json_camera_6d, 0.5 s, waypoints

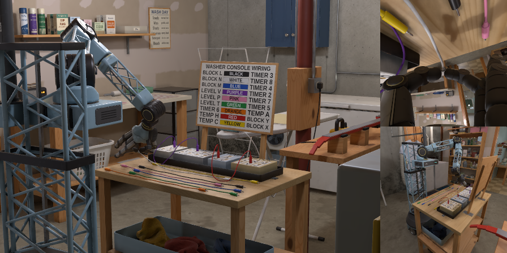R -245 115 2676, -31 66 69, -93 -7 -35, 4, tips 0 -16 158, 30 102 174, 0 11 161, -30 94 177. Base. Camera 607, -1 -99 -16
{"arm": {"position": [-0.245, 0.115, 2.676], "rotation": [0.187, 0.749, -0.635, -0.933, -0.067, -0.353], "gripper": 0.004, "thumb": [0.000, -0.016, 0.158], "index": [0.030, 0.102, 0.174], "middle": [0.000, 0.011, 0.161], "ring": [-0.030, 0.094, 0.177]}, "base": [0.000, 0.000, 0.000]}

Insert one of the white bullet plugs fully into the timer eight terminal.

{"arm": {"position": [-0.217, 0.058, 2.656], "rotation": [0.287, 0.629, -0.722, -0.925, -0.015, -0.380], "gripper": 0.000, "thumb": [0.000, -0.003, 0.150], "index": [0.030, 0.108, 0.169], "middle": [0.000, -0.009, 0.146], "ring": [-0.030, 0.095, 0.176]}, "base": [0.000, 0.000, 0.000]}
